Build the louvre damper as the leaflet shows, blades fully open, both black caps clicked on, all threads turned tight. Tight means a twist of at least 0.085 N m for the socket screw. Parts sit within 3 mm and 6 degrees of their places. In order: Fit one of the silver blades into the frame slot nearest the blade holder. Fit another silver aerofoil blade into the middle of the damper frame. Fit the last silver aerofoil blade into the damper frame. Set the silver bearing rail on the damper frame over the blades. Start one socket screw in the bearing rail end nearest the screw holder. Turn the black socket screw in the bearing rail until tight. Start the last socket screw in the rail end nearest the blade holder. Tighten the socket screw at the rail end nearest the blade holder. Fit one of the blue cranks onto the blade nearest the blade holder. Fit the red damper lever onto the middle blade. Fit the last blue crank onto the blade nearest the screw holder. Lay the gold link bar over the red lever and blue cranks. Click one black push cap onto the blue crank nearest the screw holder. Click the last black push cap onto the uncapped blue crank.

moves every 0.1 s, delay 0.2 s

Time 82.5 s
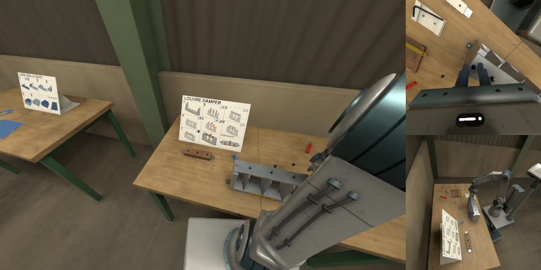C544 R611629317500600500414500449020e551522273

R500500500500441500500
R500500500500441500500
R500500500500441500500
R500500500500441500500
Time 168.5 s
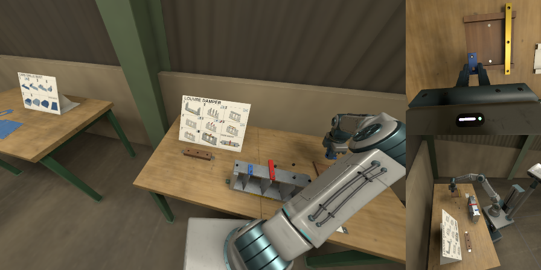C544 R669648360526596492470501405017e606558300

R452476473500527500500
R451476473499528500500
R451477474499528501500
R451478474500528501500
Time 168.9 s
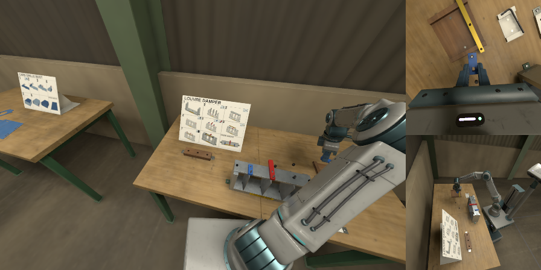C544 R650638349522596483437501423017e593543295

R451478473500528501500e468478482
R450478473500529501500
R450479473499529501500
R449480474500530501500
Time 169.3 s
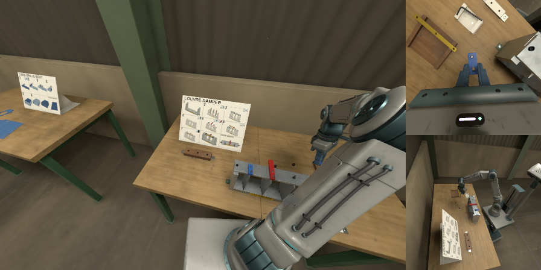C544 R633630339514596477414501449017e578533289

R448482475500530501500
R449485474500531501500
R451490475500531501500
R462500482500526501500
